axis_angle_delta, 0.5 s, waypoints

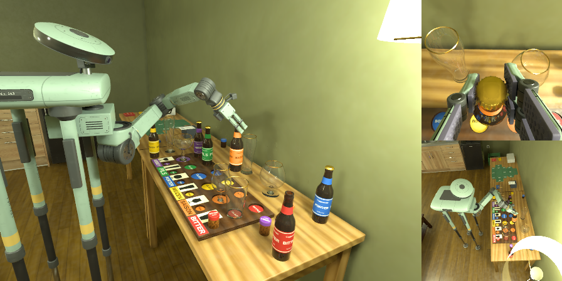R 754 -23 307, 70 9 -70, 15 -99 2, 29. Base. Camera 309 -991 602, 29 90 -33, 95 -30 2

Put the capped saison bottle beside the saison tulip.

position: -0.7 -9.0 -4.0; rotation: 0.01 0.00 -1.00 13.2; gripper: 1.8
base: 0.0 0.0 0.0
